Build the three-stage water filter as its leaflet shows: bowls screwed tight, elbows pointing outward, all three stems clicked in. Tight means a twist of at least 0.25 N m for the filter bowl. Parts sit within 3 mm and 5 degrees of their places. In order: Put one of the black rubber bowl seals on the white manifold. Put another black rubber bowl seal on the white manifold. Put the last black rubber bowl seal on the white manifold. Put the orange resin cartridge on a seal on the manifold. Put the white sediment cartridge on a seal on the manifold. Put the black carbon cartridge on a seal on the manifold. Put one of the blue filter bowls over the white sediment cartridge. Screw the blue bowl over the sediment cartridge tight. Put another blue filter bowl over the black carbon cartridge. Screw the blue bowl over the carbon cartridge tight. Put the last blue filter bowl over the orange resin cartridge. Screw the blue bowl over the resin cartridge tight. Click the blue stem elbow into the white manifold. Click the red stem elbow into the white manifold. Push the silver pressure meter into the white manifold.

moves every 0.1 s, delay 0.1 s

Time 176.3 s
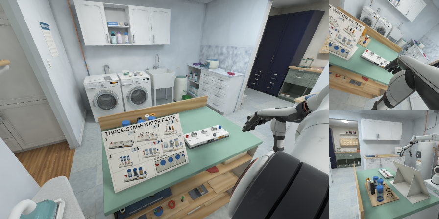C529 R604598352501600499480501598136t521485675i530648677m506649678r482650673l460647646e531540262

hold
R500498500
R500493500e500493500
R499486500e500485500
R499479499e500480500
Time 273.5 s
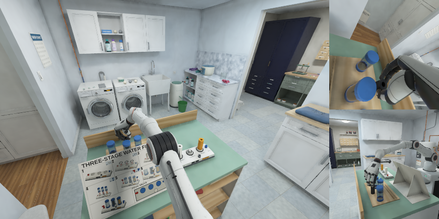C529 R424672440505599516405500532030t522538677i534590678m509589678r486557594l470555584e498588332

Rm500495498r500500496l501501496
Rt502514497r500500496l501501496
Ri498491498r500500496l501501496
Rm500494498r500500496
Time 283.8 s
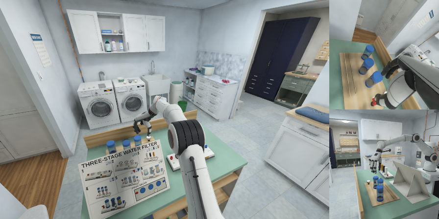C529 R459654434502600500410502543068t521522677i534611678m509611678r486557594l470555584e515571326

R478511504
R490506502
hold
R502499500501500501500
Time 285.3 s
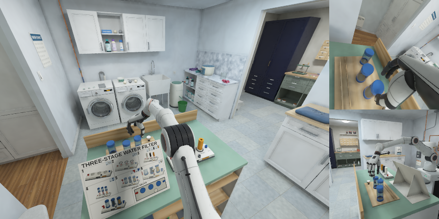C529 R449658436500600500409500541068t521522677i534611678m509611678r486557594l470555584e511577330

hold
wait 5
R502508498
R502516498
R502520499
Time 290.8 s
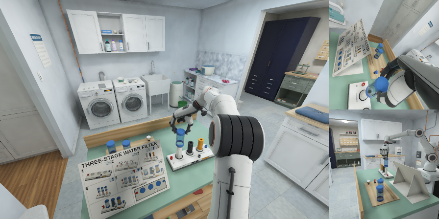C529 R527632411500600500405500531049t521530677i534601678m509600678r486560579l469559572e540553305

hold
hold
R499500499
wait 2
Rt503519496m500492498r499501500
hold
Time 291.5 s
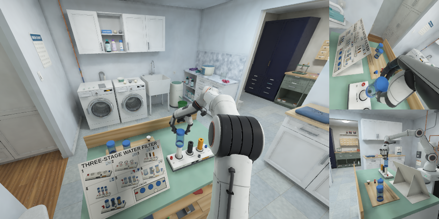C529 R526632411500600500405500531049t521530677i534601678m509600678r486560579l469559572e540553305

hold
hold
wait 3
R501503499
R502507499500500501500
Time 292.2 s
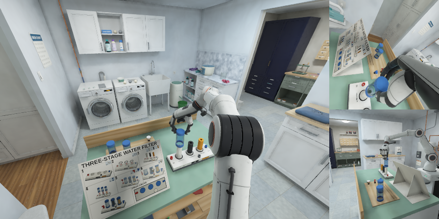C529 R526632411500600500405500531049t522531677i534601678m509600678r485561580l469559572e540553305

R502511500
R501514500
R501521499
R500527499501500500500
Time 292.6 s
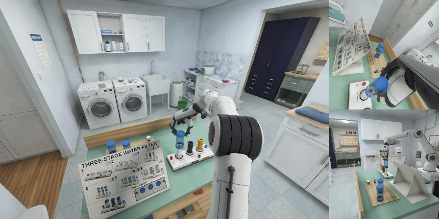C529 R527637411499600500405499531049t522531677i534601678m509600678r485561580l469559572e541554307

R500530499t501518496
R500530499
R500525499
R500518498
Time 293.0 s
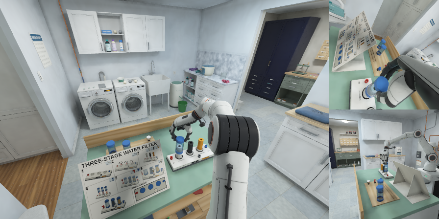C529 R527650411499600500405499530049t521530676i534601678m509600678r485561580l469559572e541555309

R500511498
R500506499
R500504499
R500504499
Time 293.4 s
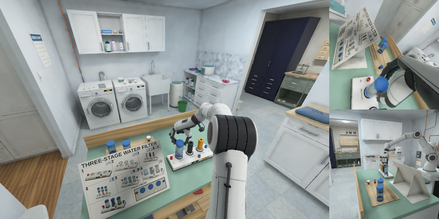C529 R527656411499600500405499530049t521530676i534601678m509600678r485561580l469559572e542557311

R501504499
R501503499
R500501499
hold
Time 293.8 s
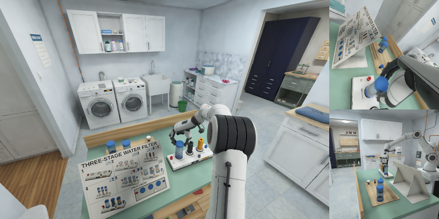C529 R527658411499600500405499530049t521531676i534601678m509600678r485561580l469559572e542557311

hold
R500500499500520500500
R501500499499540500500
R501500498500543500500
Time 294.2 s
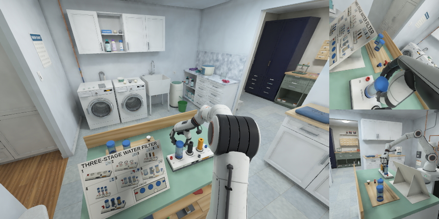C529 R527658411499600499418500557049t521531676i534601678m509600678r485561580l469559572e540552305

R500500498501538500500
R500500498501535499500
R500500498500528499500
R500500498500521499500t502517497
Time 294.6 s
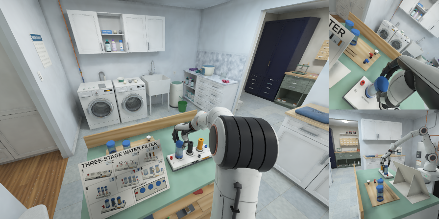C529 R527658411499600500452500588049t521531676i534601678m509600678r485561580l469559572e537547295

R500500498501517499500
R500500498501516499500
R500500498500515499500
R500500498499515499500
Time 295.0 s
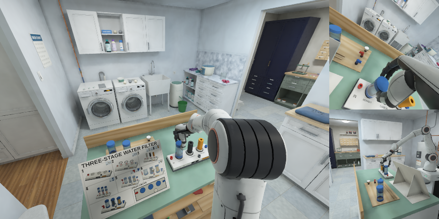C529 R527658411499600501477499597049t521530676i534601678m509600678r485561580l469559572e534545290

R500500498499515500500
R499500498500515500500
R499500498500515499500
R499500498499515499500
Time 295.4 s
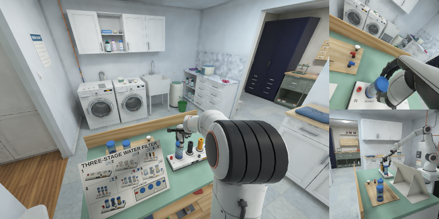C529 R527658411498600501500499600049t520531676i534601678m509600678r485561580l469559572e532544287

R499501498499515500500
R499501498499514500500
R499501498499515499500
R499501498499515499500
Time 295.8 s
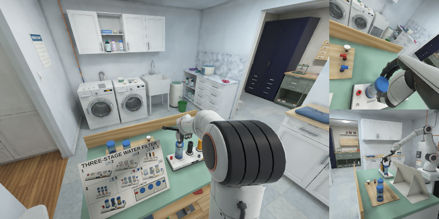C529 R527658411498600501525500597049t520531676i534601678m509600678r485561580l469559572e530544287

R499501498499520499500
R499501498499527500500
R499501498499530500500
R498501498498534499500
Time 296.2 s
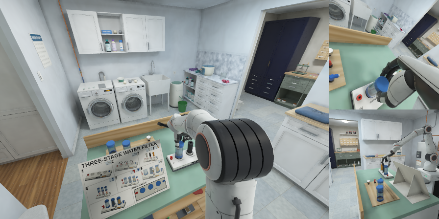C529 R527658411498600501558500582049t520531676i534601678m509601678r485561580l469559572e527545290

R498501498498541499500
R498502499498546500500
R498502499498548500500
R498502499497548500500
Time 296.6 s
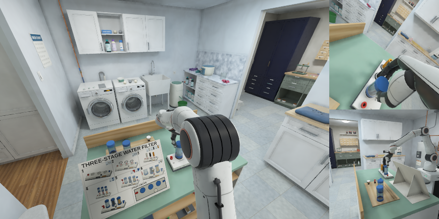C529 R527658411499600502593500537049t520531676i534601678m509600678r485561580l469559572e522549299

R498502499497548501500t504517497
R498502500498548501500
R498502500498548501500
R498502500498548502500
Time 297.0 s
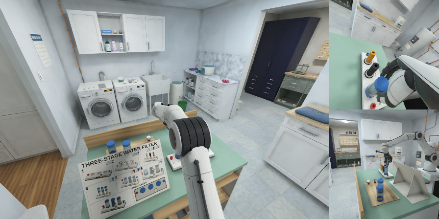C529 R527658411501600502594500466049t521531676i534601678m509600678r485561580l469559572e517562318

R499502500498547502500
R499502500499546502500
R500502501499541502500t502511498i499494499m500495499
R501500500499522502500t500503500i500498500m500499500
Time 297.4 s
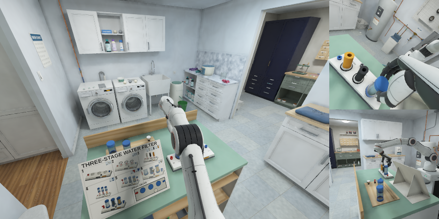C529 R526658411502600501549500413049t522531676i534601678m509600678r485561580l469559572e519580334

R501499499500505502500t500499500i500501500m500501500
R500498499500498501500t500499500i500501500m500501500
R500496499500492501500t500499500i500502500m500502500
R500497499500476501500t500498500i500503500m500503500
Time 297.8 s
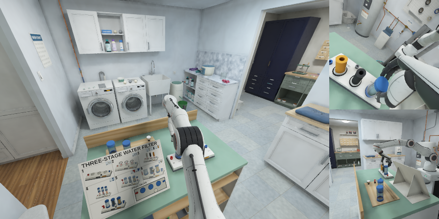C529 R527658411500600500544500410053t521528677i534603678m509603678r485561580l469559572e521584336

R500497498501461500500t500495500i500505500m500506500r500499502l500499502
R500497498501454500500t500496500m500506500r500498506l500500504
R500496499501452500500t500498500i499502500m500503500r500498505l500498506
R500496499501451500500r500498509l502496506
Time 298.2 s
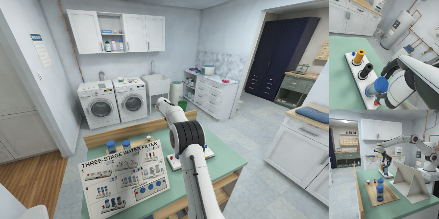C529 R527657411499600500585500447063t521524677i534608678m509609678r486559584l468559575e518572328

R499497499501451499500l501497506
R500497498501451499500r500499506l501499505
R500497498501452500500
R501497499502452500500r500500503l501500502
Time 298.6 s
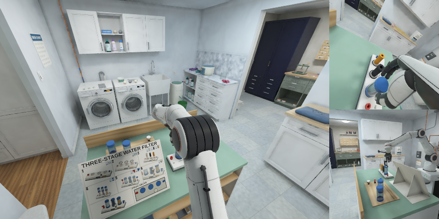C529 R527657411500600499598500518063t521524677i533608678m509608678r486557592l469555583e519556310

R501497499502453500500
R501497498502455500500r500500501
R501497498502461501500
R501498498501467501500
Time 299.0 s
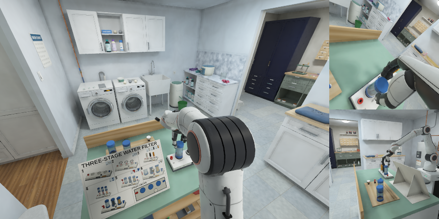C529 R526657411501600499564501577063t521524677i533608678m509608678r486557594l470555584e525547294

R501498499501470501500
R502498499502474501500
R502498500502480501500
R502498499501484501500
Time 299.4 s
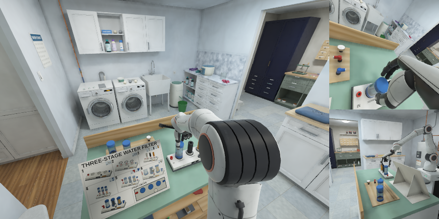C529 R526657411500600500524500597063t521524677i533608678m509608678r486557594l470555584e530544287

R502498499501485501500
R502499499501485501500
R502499500500485500500
R501499500500485500500
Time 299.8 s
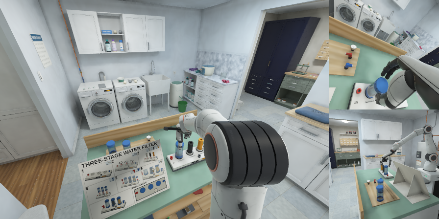C529 R526657411500600500504500600063t521524677i533608678m509608678r486557594l470555584e531544286

R501499499500484501500
R501499499500484501500
R501499500500484501500
R500499499500484501500
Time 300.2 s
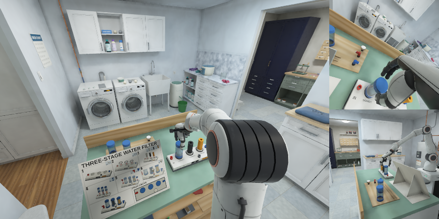C529 R526656411501600500480500598063t521524677i533608678m509608678r486557594l470555584e533544288

R500499499500484501500
R501499499500484501500
R501499500500479501500
R500500500500472501500
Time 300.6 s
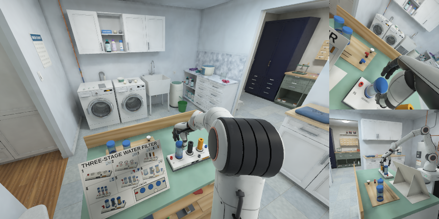C529 R526656411501600500451500587063t521524677i533608678m509608678r486557594l470555584e535546293

R500500500500469501500
R501500499500465501500t500505500i500495500m500494500
R500500499499459501500
R501502499499461501500t500505500i500495500m500494500
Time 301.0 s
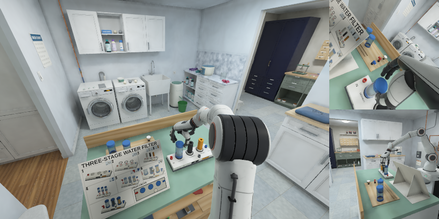C529 R526657411501600501417500556057t521527677i533605678m509605678r486557594l470555584e538550301

R501504499498479501500t500499500i500495500m500494500
R500504499t500499500i500495500m500494500
R500502498t500501500i500499500m500499500
R501502498t501510499i500498499m500499499r500500498l500500499
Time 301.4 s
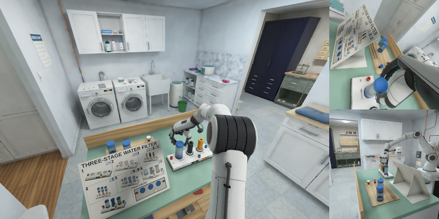C529 R526658411500600500405500532052t521526677i534600678m509599678r486557594l470555584e541556311

Rt501516498i499496499m500496498r500500496l501500496
Rt502518497i499493499m500493498r500500496l501501496
R500500498500506500500i499492499m500492498r500500496l501501496
R500500499500524500500t502517497i499491499m500491498r500500496l501501496
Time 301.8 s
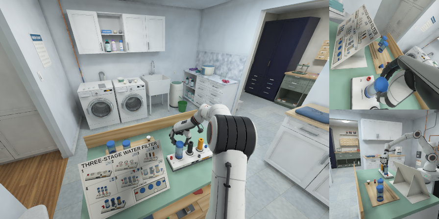C529 R526658411500600500406500535049t521530677i534601678m509600678r486557589l470556580e541556310

R500500498500540500500i499491498r500501496
R500500498500541500500t501517497r500501496l500501497
R500501498500536500500r500501496l500501497
R499500498501533499500
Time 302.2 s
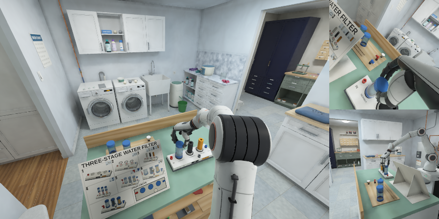C529 R527658411499600499440500580049t521529677i534600678m509599678r486558584l470557576e537548297

R499500498501527499500r500501496l500501497
R499501498500520499500
R499501498500517499500
R499501498500516499500t503517497r499502499l500501499
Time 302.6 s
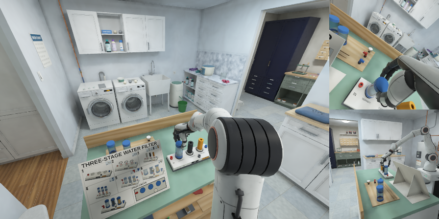C529 R527658411499600500470500595049t520529677i534600678m509599678r486558581l469558573e534545290

R499501498500515499500
R499501498500515500500
R499501498500515500500r500502499
R499501498500516499500
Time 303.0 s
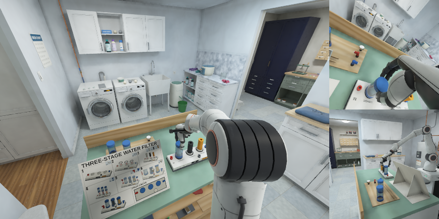C529 R527658411499600500490500599049t520530677i534600678m509599678r486560580l469559572e533545288

R498501498499515499500
R498501498499515500500
R499501499499515500500t504518497
R499501498500515499500
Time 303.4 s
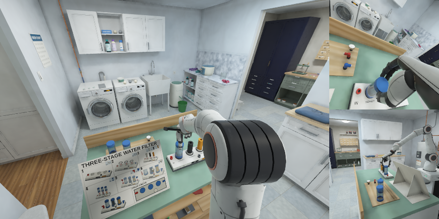C529 R527658411499600500513500599049t520530677i534600678m509600678r486561579l469559572e531544287

R498501498500516499500
R498501499499517500500
R498502499499522500500
R498502499499529500500
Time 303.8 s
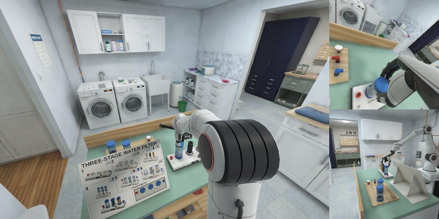C529 R527658411499600500542500591049t520530677i534600678m509600678r486561579l469559572e528545288

R498502499499532499500
R498502499499538499500
R498502499499544499500
R498502500499546500500
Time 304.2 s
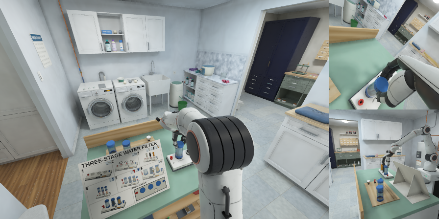C529 R527658411499600501579500561049t521530677i534600678m509600678r486561579l469559572e525547294

R498502500498548500500
R498502500498548500500
R498503500498550500500
R499503500498550501500t504517497
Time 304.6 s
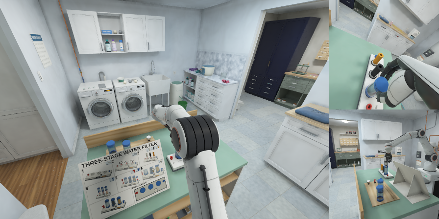C529 R527658411500600501599500484049t521530677i534601678m509600678r486561579l469559572e517560316

R499503500499549501500
R500502500499548501500
R500502501499549501500
R500503501499547501500t502515497i499492499m500493498
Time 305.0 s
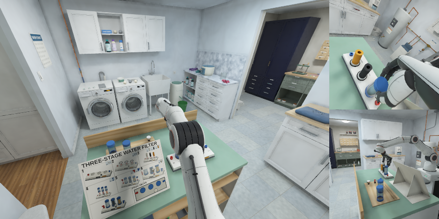C529 R527658411501600500563500422049t522530677i534601678m509600678r486561579l469559572e519578333

R500503500500531501500t501506499i500497499m500497499
R501502500t500499500i500501500m500501500
R501501500t500498500
R501499500500497501500t500498500i500502500m500502500
